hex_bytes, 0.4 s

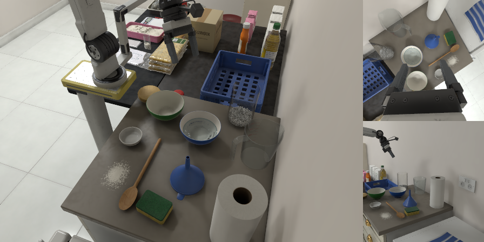R 9 397 627, 27 85 -46, -72 -13 -68, 68. Camera 769, 0 72 69, 100 0 0

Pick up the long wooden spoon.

7268F2A25622740A050B5
